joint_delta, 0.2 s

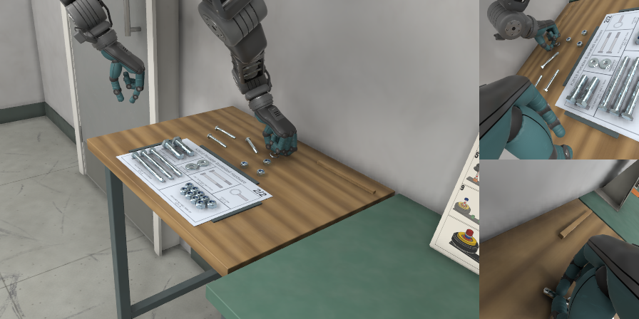R joints 42 -19 -82 20 18 -80 135, 487 -16 -2, 0 0 -100, 26 -97 0, 0, tips 18 36 106, 19 53 108, 6 45 62, -10 43 56. L joints -11 83 -63 137 -17 -37 69, 182 246 129, -8 5 -100, -84 54 10, 4, tips 15 -33 124, 16 -61 126, 6 -44 74, -10 -40 66. Torso joints 531. Base. Camera -296 -847 568, 55 70 -46, 80 -59 5

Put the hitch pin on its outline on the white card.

R500505500510500494501502t500497500i500504500m500500500r500500500 Lt500500500i500501500m500500500r500499499 B500500500
